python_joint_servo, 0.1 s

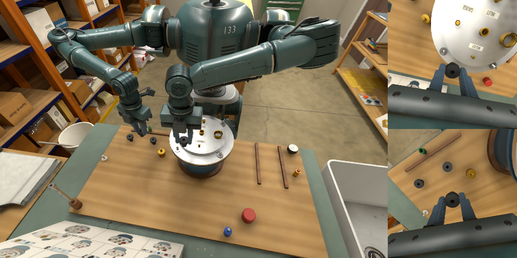R joints 94 63 -105 130 -96 80 -97, 344 -234 157, 1 0 -100, 28 96 0, 28. L joints 110 5 -107 89 -70 76 81, 425 -43 235, 1 0 -100, -5 100 0, 29. Torso joints 484. Base. Camera 774 51 676, -67 -12 -74, -16 99 -1
right.servo_j([1.647, 1.104, -1.825, 2.263, -1.672, 1.404, -1.693])
right.gripper.move(0.028)
left.servo_j([1.920, 0.093, -1.874, 1.556, -1.222, 1.325, 1.417])
left.gripper.move(0.029)
torso.move(0.484)
base.move(0.000, 0.000, 0.000)

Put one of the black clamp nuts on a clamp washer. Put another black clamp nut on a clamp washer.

right.servo_j([1.668, 0.964, -1.778, 2.204, -1.610, 1.435, -1.776])
right.gripper.move(0.024)
left.servo_j([1.975, 0.207, -1.884, 1.797, -1.226, 1.276, 1.639])
left.gripper.move(0.024)
